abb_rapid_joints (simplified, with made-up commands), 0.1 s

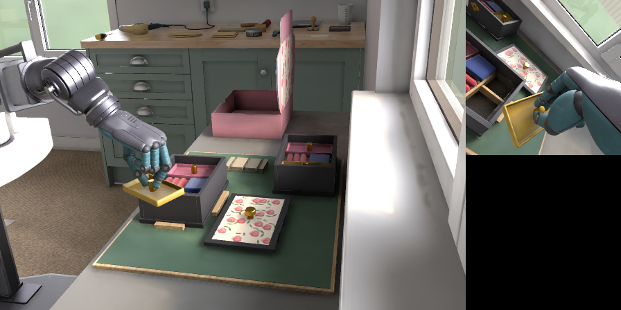R joints 32 102 60 21 -68 -35, 618 -265 131, 5 -2 -100, 100 2 5, 5, tips 15 37 122, 23 55 121, 7 59 123, -8 29 70, -17 31 63. Torso joints 512. Base. Camera 939 -1020 502, -20 90 -38, 98 20 -4
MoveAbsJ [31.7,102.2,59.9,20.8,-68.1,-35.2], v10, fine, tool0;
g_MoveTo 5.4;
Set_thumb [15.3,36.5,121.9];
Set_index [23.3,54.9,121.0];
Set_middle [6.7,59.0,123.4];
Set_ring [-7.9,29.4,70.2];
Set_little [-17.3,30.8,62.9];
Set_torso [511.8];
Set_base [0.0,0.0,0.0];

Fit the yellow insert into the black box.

MoveAbsJ [30.9,102.3,54.8,25.9,-69.1,-43.4], v300, fine, tool0;
g_MoveTo 0.0;
Set_thumb [14.3,41.5,119.9];
Set_index [22.7,53.2,120.3];
Set_middle [6.3,56.0,122.1];
Set_ring [-8.0,29.4,68.0];
Set_little [-16.5,31.0,62.6];
